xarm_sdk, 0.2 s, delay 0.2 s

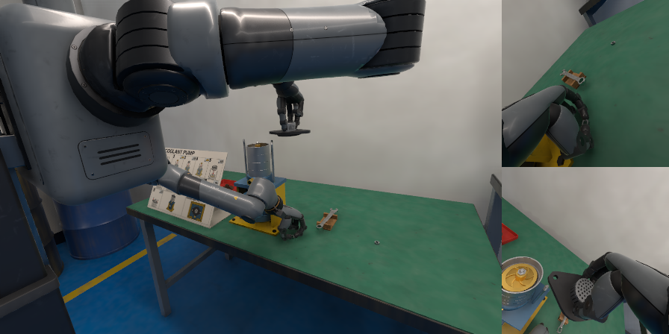R 593 -108 370, 0 0 -100, 100 7 0, 39, tips 17 17 124, 26 73 125, 6 72 124, -13 42 57. L 523 -147 -1, 1 1 -100, -94 34 0, 2, tips 18 -32 107, 25 -56 108, 6 -45 63, -14 -42 57. Base. Camera -94 -499 456, 74 61 -27, 62 -78 -8
right.set_servo_cartesian([593.3, -107.7, 369.7, -179.8, 0.1, 93.8])
right.set_gripper_position(346)
right.move_thumb(16.7, 16.6, 123.6)
right.move_index(25.9, 72.6, 125.0)
right.move_middle(5.6, 71.8, 124.5)
right.move_ring(-13.5, 42.0, 56.9)
left.set_servo_cartesian([522.7, -147.3, -1.4, -179.8, 0.6, -109.6])
left.set_gripper_position(14)
left.move_thumb(17.8, -32.2, 107.1)
left.move_index(24.8, -56.0, 108.3)
left.move_middle(5.6, -44.7, 63.5)
left.move_ring(-13.5, -42.3, 56.7)
base.move(0.0, 0.0, 0.0)

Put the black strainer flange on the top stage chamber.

right.set_servo_cartesian([592.5, -18.0, 373.7, -180.2, 0.3, 93.8])
right.set_gripper_position(215)
right.move_thumb(17.8, 30.7, 121.7)
right.move_index(24.9, 65.4, 123.8)
right.move_middle(5.6, 65.8, 123.3)
right.move_ring(-13.2, 41.2, 57.3)
left.set_servo_cartesian([522.8, -146.9, -2.9, -179.7, 0.6, -109.6])
left.set_gripper_position(0)
left.move_thumb(19.0, -38.2, 106.0)
left.move_index(24.7, -48.8, 103.7)
left.move_middle(5.6, -44.7, 63.4)
left.move_ring(-13.3, -41.6, 57.0)
